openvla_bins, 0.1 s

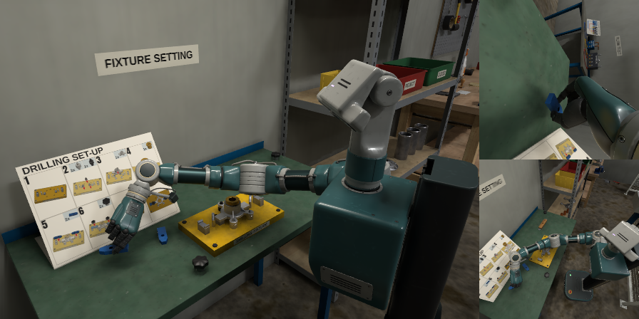R -347 244 960, -57 79 22, 21 40 -89, 10, tips 15 29 124, 15 65 125, 7 45 63, -10 42 56, -22 42 51. Base. Camera 678, 0 -91 -42

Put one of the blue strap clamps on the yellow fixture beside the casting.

142 117 134 127 123 127 0 128 128 128 128 128 128 128 128 128 128 128 128 128 128 128 128 128 128
